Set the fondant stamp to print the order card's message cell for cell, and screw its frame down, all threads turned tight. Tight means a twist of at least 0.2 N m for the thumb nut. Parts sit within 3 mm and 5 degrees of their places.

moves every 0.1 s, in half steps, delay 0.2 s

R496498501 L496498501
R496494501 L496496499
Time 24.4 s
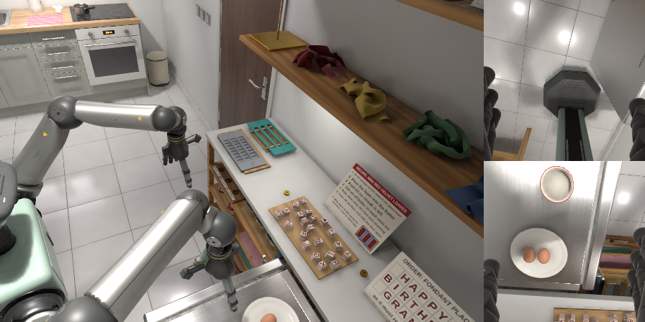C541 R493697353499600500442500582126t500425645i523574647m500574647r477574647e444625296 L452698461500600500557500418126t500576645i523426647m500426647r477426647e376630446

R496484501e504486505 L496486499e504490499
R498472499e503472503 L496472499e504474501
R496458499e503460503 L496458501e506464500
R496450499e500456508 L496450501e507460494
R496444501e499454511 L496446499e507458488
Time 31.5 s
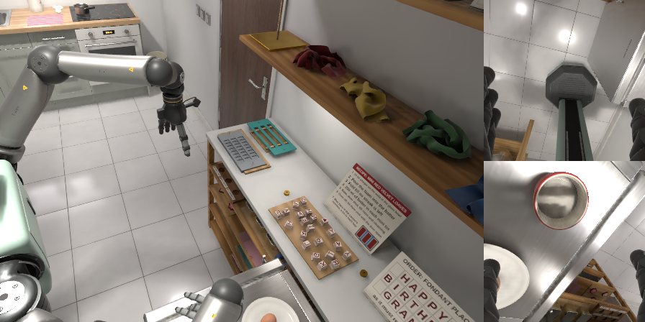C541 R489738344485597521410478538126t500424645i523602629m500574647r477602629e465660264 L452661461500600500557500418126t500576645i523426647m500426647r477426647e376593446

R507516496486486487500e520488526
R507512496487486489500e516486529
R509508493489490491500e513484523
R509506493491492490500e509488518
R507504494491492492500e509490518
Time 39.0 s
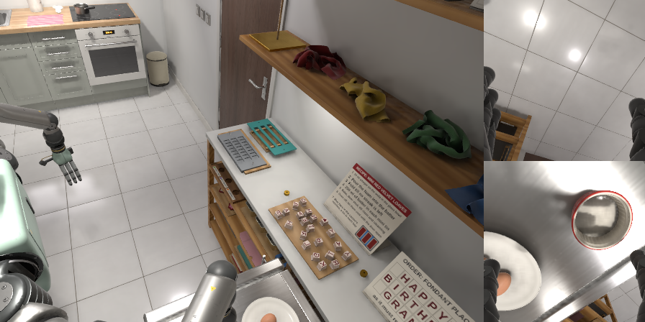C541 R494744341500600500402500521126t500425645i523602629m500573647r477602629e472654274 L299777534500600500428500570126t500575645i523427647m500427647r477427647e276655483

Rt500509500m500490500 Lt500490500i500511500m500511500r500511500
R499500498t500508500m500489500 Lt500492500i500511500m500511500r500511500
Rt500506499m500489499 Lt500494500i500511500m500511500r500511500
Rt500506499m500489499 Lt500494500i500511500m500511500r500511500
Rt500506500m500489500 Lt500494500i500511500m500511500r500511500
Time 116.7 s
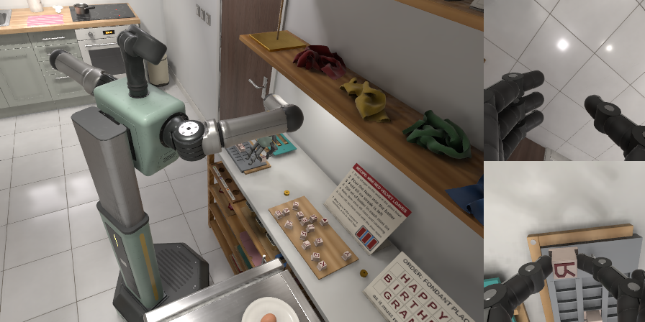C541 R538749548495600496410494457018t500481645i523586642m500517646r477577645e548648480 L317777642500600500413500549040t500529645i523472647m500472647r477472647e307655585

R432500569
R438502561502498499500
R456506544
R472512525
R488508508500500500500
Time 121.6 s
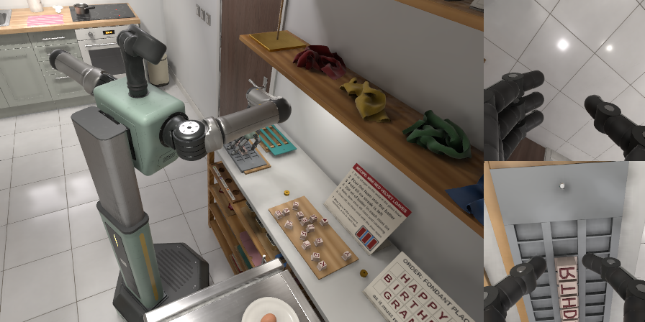C541 R523751561496600497412494454035t500473645i523602629m500526647r477602630e542651497 L317777642500600500413500549040t500529645i523472647m500472647r477472647e307655585

R552500404500502500500e528496407
R553498402500504500500e522496402
R552498404e514498411
R556498403500502500500
R554500404500504500500
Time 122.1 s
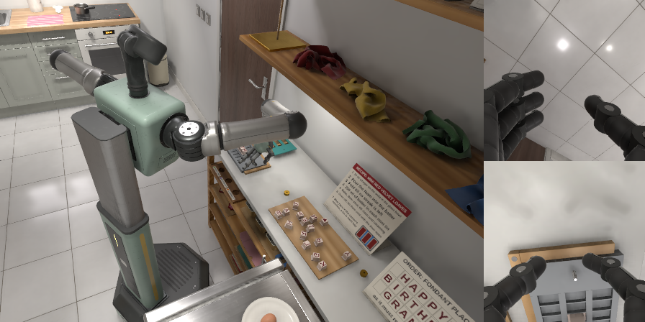C541 R537751536495600497410495456035t500472645i523602629m500526647r477602630e551649470 L317777641500600500413500549040t500529645i523472647m500472647r477472647e307655585

R553500402
R553500402500502500500
R553500402500504500500
R554500404e484504421
R554500404498504499500
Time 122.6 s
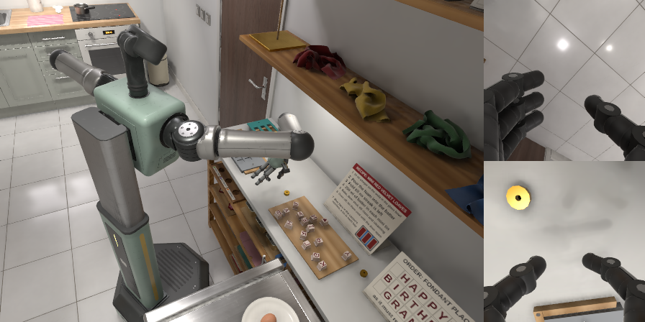C541 R553751507494600498409494459035t500472645i523602629m500526647r477602630e550652438 L317777641500600500413500549040t500529645i523472647m500472647r477472647e307655586

R555498401
R553500402500502500500
R553500402500504500500
R553500400
R551498402499502498500
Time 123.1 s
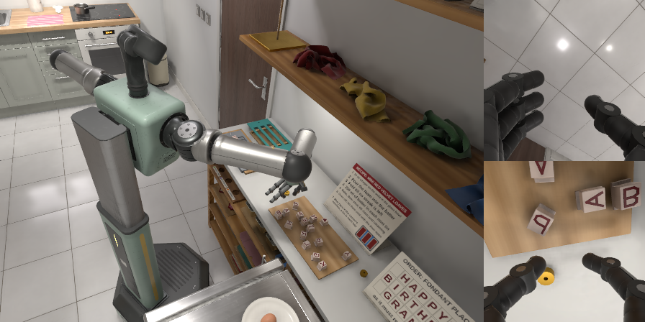C541 R567751484494600498408494461035t500472645i523602629m500526647r477602630e545654422 L317777641500600500413500549040t500529645i523472647m500472647r477472647e307655586

R552500404499504498500
R549502409
R544504419498502501500
R530510444498502501500
R518516468
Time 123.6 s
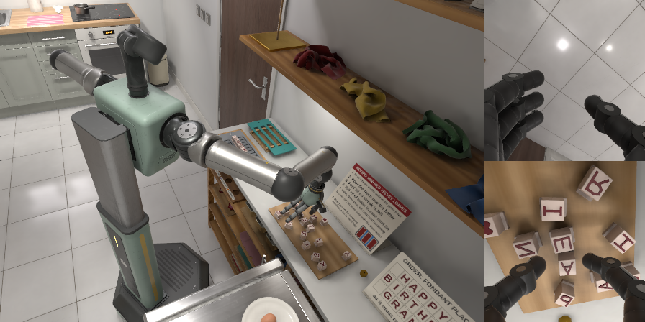C541 R581751459494600499407494464035t500472645i523602629m500526647r477602630e538659408 L317777641500600500413500549040t500529645i523472647m500472647r477472647e307655586

R506512486
hold
hold
hold
hold
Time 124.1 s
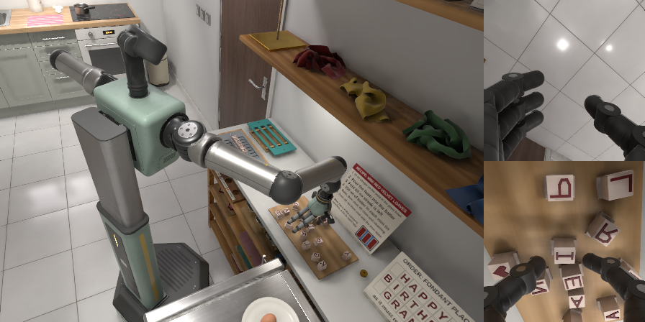C541 R586754451494600498407493465035t500472645i523602629m500526647r477602630e538659407 L317777641500600500413500549040t500529645i523472647m500472647r477472647e307655586

hold
hold
R498500501
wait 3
R498510499500496500500t500501500m500498500
R496520499500494500500t500505499i500498501m500492498r500499500
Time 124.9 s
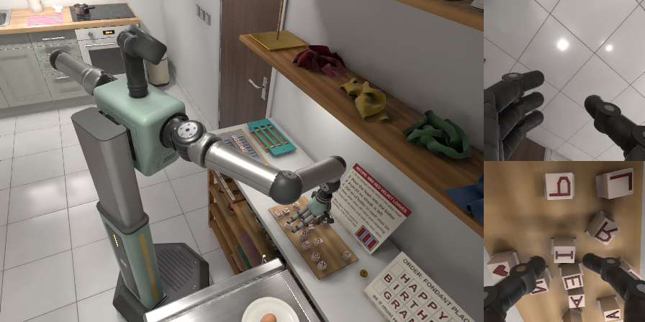C541 R586754451494600498407494465035t500472645i523602629m500526647r477602630e538659407 L317777641500600500413500549040t500529645i523472647m500472647r477472647e307655586

R498524499500494500500t500501500i500500499m500499500r500501499
R500522500t500503500i500501500m500495499r500501499
R499514498t500510497i500498502m500485495r500500499
R499506498t500502501i500501500m500498501r500503497
Rt500503501m500498502r500503497
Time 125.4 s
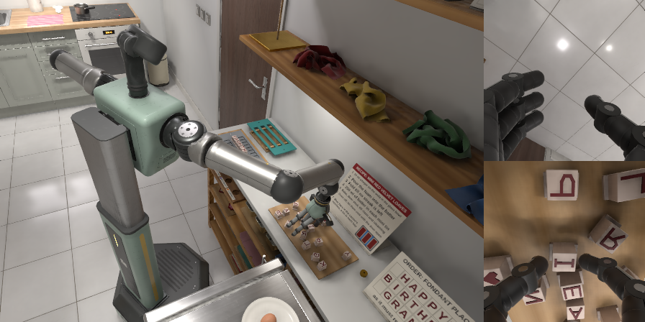C541 R585759451494600497408493461029t500475644i523601629m500522646r477600632e539660408 L317777641500600500413500549040t500529645i523472647m500472647r477472647e307655586

Rt500506499i500499501m500492498r500503497
Rt500515494i500496503m500478490r500499500
Rt500521490i500493506m500469482r500497503
R499490498t500520491i500494505m500472485r500495504
R498478499t500522491i500494505m500469484r500496503
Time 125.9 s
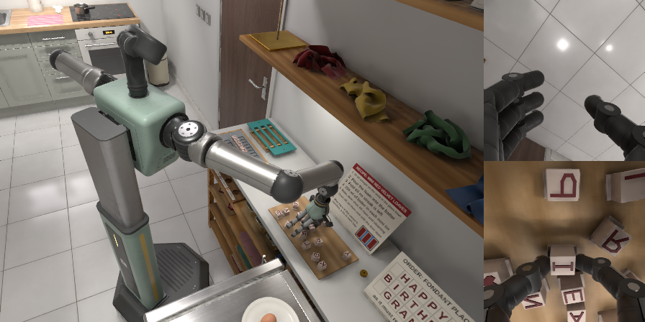C541 R585760451494600497408493461019t500479644i523600631m500516646r477597634e539660408 L317777641500600500413500549040t500529645i523472647m500472647r477472647e307655586

R498468499i500494505r500496503
R496462501i500494504r500496502
R488464518m500468483r500497502
R479468537500498500500i500496502
R465480560i500496503r500495503
